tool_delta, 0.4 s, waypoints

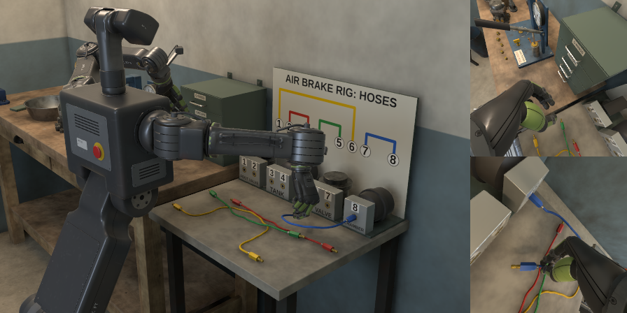R 181 755 1492, -36 91 20, 52 37 -77, 0, tips 17 39 125, 26 53 126, 6 50 125, -10 43 56, -22 42 51. L -179 521 1803, 60 80 -2, 51 -40 -76, 16, tips 15 -31 124, 23 -62 126, 6 -62 125, -10 -40 66, -21 -39 59. Base. Camera 816, 0 36 93, 100 1 0

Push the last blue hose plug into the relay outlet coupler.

R506514488518506527500t505550467i490472485m498478485r500500500l501500500 L500500500500500500499t500500500i500500499m501499500r500500500l500500500 B500500500
